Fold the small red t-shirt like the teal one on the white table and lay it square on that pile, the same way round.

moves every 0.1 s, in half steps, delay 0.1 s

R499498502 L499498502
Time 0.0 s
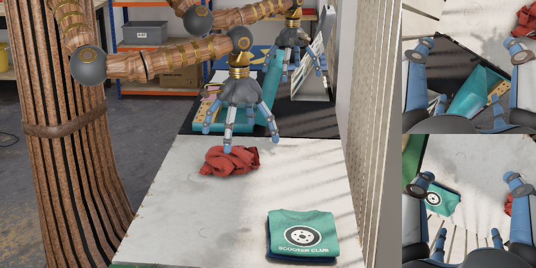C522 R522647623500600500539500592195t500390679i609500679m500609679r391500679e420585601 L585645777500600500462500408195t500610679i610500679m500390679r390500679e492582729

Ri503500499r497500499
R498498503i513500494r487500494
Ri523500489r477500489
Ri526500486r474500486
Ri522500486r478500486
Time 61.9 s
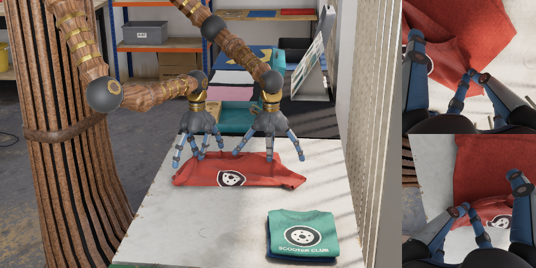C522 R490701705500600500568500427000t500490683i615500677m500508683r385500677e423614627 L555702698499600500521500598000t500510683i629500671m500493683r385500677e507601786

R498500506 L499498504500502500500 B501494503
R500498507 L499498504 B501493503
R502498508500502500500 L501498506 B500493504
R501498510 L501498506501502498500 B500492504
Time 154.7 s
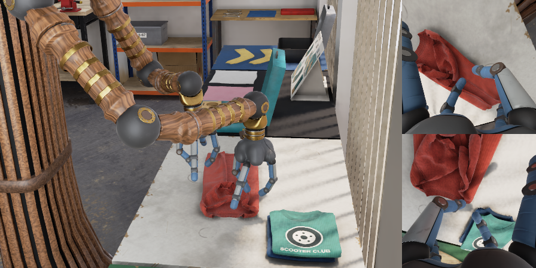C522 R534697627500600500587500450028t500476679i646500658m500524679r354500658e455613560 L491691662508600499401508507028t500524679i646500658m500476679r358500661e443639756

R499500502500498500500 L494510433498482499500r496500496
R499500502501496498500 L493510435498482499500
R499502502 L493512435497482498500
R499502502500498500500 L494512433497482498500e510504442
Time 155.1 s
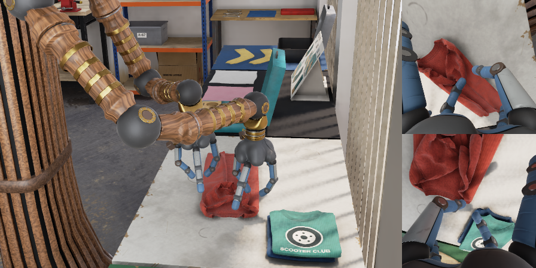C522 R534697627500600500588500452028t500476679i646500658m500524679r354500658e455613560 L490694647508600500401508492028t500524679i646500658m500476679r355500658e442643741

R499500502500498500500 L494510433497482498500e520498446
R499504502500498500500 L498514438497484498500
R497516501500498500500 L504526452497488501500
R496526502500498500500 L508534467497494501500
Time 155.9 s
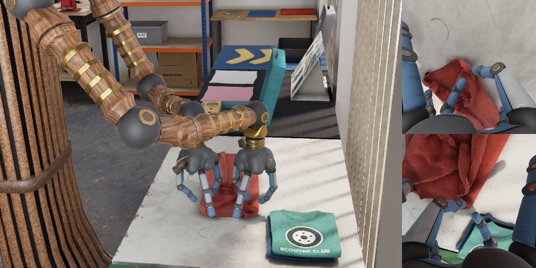C522 R534706627500600500589500454028t500476679i646500658m500524679r354500658e455615563 L492706632507600499403507479028t500524679i646500658m500476679r354500658e446642728

R497530501 L499530502
R498522499 L499524502
R499518502 L499518502
R499512502 L499512502
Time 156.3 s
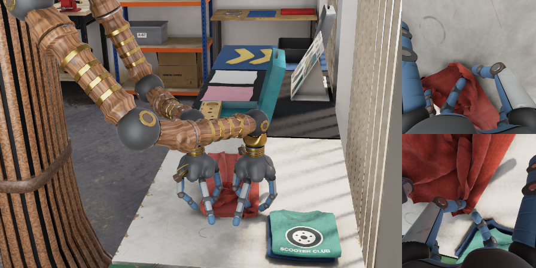C522 R534712627500600500589500454028t500476679i646500658m500524679r354500658e454617565 L492712632507600499403507479028t500524679i646500658m500476679r354500658e445643728

R498506503 L499508502
R497504501 Le509496501
L498500503
hold
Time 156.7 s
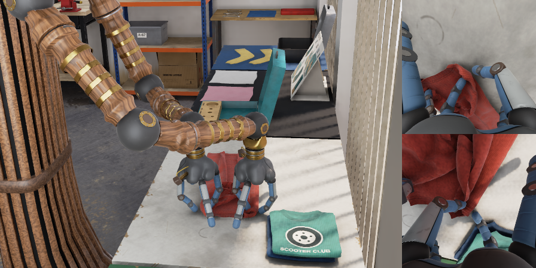C522 R534713627500600500589500454027t500477679i646500658m500524679r354500658e454617565 L492713632507600499403507479028t500524679i646500658m500476679r354500658e445643728

L497500501
Rt500499500
hold
hold
R499498502t500499501 L499498504
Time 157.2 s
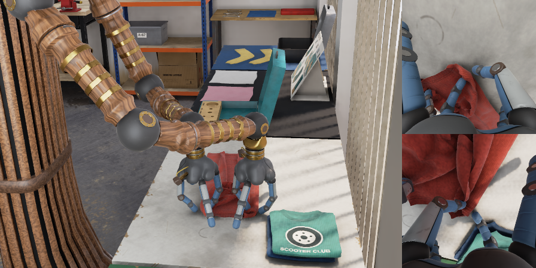C522 R534713627500600500589500454028t500476678i646500658m500524679r354500658e454617565 L492713632507600499403507479028t500524679i646500658m500476679r354500658e445643728

R499498504
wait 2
R497500501
Rt500501500m500498500 Lt500498500m500501500
Rt500505500m500495500 L499500502t500495500m500504500
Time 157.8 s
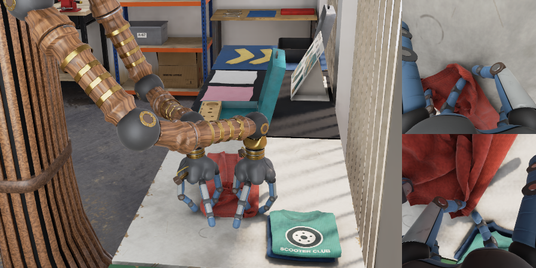C522 R534713627500600500589500454027t500477679i646500658m500524679r354500658e454617565 L492713632507600499403507479027t500523679i646500658m500476679r354500658e445643728

R499500502t500505500m500495500
Rt500505500m500495500 L499500502t500495500m500505500
Rt500505500m500494500 Lt500495500m500505500
Rt500505500m500494500 Lt500495500m500505500
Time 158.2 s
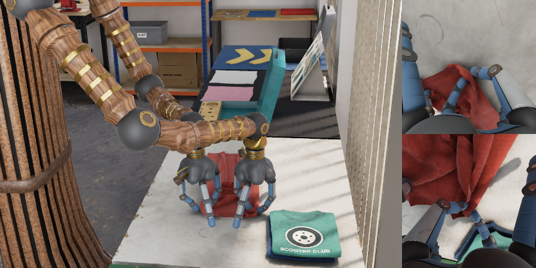C522 R534713627500600500589500454016t500482679i646500658m500518679r354500658e454617566 L492713632507600499403507479016t500517679i646500658m500481679r354500658e445643728

Rt500505500m500494500 Lt500495500m500505500
Rt500505500m500494500 Lt500495500m500505500
Rt500505500m500494500 Lt500495500m500506500
Rt500506500m500493499 Lt500495500m500506500
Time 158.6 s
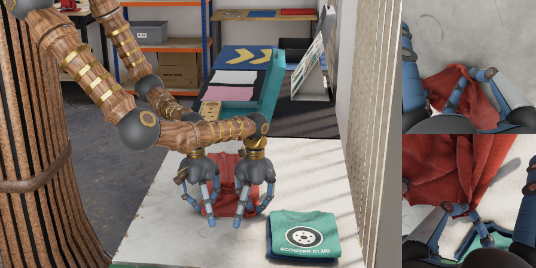C522 R534713627500600500589500454004t500488679i646500658m500512680r354500658e454617566 L492713632507600499403507479006t500511679i646500658m500486680r354500658e445643728

Rt500506500m500492501 Lt500495500m500507499
Rt500503499m500491500 Lt500494500m500508499
Rt500506497m499488496 Lt500493500m500509500
Rt500519488i495500504m499470481r505500504 Lt500491498m500510495
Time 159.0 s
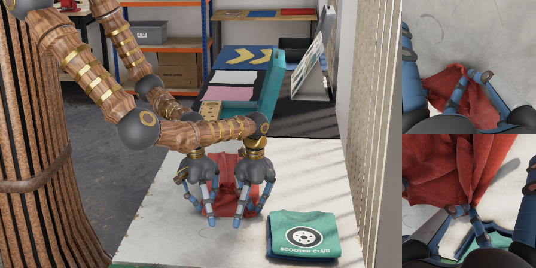C522 R534713627500600500589500454000t500489681i646500658m501509683r354500658e454617566 L492713632508600499403507479000t500508682i646500658m500488682r354500658e445643728

Rt500531479i492500506m499455465r508500506 Lt500479487i496500503m500530481r505500504
Rt500537473i492500506m499449455r508500506 Lt500466477i493500506m500546465r508500506
R497502501t500535474i492500506m499448456r508500506 Lt500462472i492500506m500553457r508500506
Ri492500506r508500506 Lt500462473i492500506r508500506
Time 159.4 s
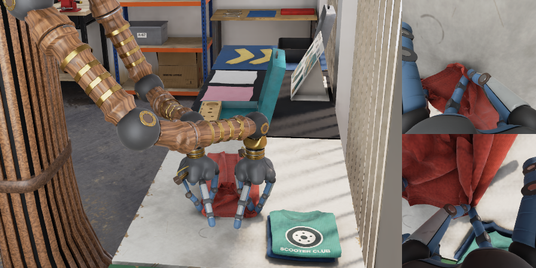C522 R534713627500600500589500454000t500491680i637500664m501509683r363500664e454617566 L492713632508600499403507479000t500508682i640500662m500489682r361500663e445643728

Ri492500505r508500505 Li492500506r508500506
Ri492500505r508500505 Li492500505r508500505
R499498502i492500505r508500505 L496498502t500462472i492500505r508500505
R501488506500498500500i492500505r508500505 L496490507500502500500i492500505r508500505
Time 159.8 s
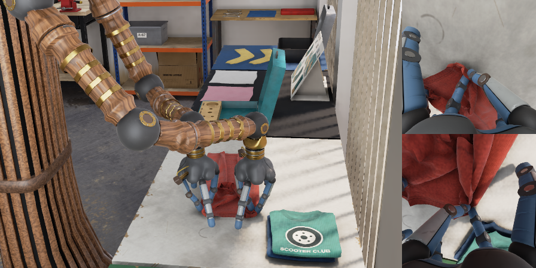C522 R534713628500600500589500454000t500491680i628500670m501509683r372500671e454617566 L492713632508600499403507479000t500508682i630500669m500489683r370500669e445643729

R502476511500496500500i492500504r509500505 L497478512500504500500i492500505r507500504
R502464518498496499500i492500504r509500504 L498464518500504500500i492500505r507500504
R504458522498494499500i493500504r507500503e522480503 L498458521501504498500i491500504r507500504
R504456522500494500500e525478502 L495456521501506498500i493500503r506500503
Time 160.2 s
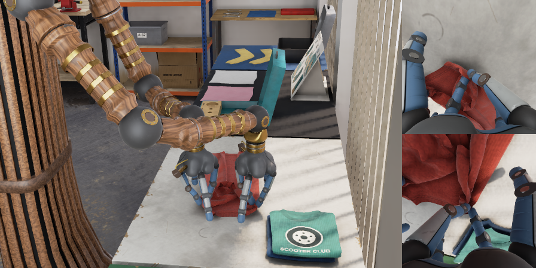C522 R535707631500600500590500457000t500491680i619500675m501509683r383500676e456615565 L492706635508600499402508482000t500508682i621500675m500489683r378500674e443643731

R506456523500494500500r502500501e523480506 L497458522501506498500i495500502r506500503e507496519
R504460529500494500500e522484510 L500462529501506498500e504496522
R502462533500494500500i499500500 L500464532501506498500i498500501e502498523
R504462534499494497500 L499464533501506498500e502498523
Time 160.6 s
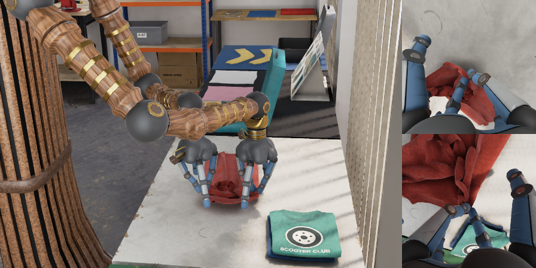C522 R536698636500600500592500461000t500491680i616500677m501509683r384500677e460611566 L492698641510600498401509487000t500508682i616500677m500489683r384500676e443643736

R504462534499492497500 L498464532502506497500
R502464533500492500500 L499464533502506497500
R503464531500494500500 L500464532501506498500
R505462532499494497500 L500464532501508498500
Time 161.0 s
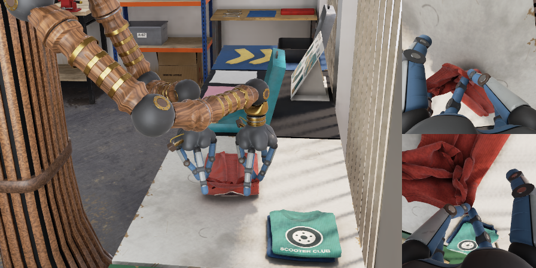C522 R537690644502600500594498466000t500491680i615500677m501509683r384500677e464609569 L492690648512599498401512491000t500508682i616500677m500489683r384500677e442643742

R505462532499494497500 L500464532501506498500
R503464531501494498500 L499464533501506498500
R501466534501494498500e525480517 L498466532501506498500e513490528
R503466536498494499500 L499466533501506498500
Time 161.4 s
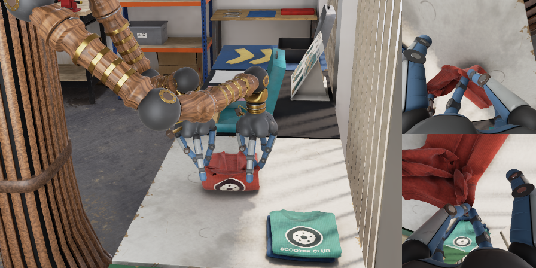C522 R539681652504600500596497471000t500491680i615500677m500509683r384500677e468605572 L492681656514599498401514497000t500508682i616500677m500489683r384500677e442642748

R503466536498492499500 L503468536502508497500
R501470537499492497500 L501472537501508498500
R502470540501492498500 L500472539503506499500
R502472540501494498500 L500472539503506499500
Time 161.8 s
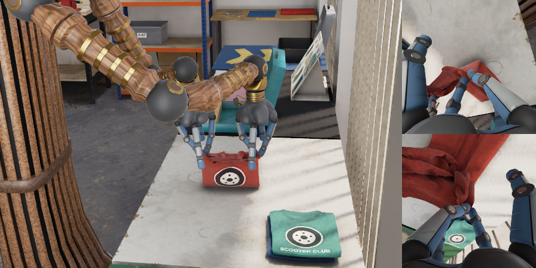C522 R539676659504600500597496476000t500491680i615500677m500509683r384500677e473602577 L493676663515599498401515502000t500508682i616500677m500489683r384500677e443640755

R500472539499494497500 L501472537501508498500
R501472537499492497500 L501472537501508498500e515480539
R503470538499492497500 L501472537501506498500e531468547
R503470538499492497500 L503472538501506498500e541458554
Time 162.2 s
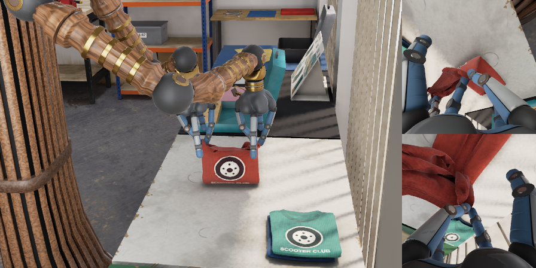C522 R540669669506600499598494482000t500491680i615500677m500509683r384500677e477599582 L494669672517599497402517508000t500508682i616500677m500489683r384500677e446635764

R500474536 L503476536503506499500e539458550
R498480528500496500500 L501480527503506499500e532466538
R499486516501496498500 L497486515e520478523
L497492505e510490509
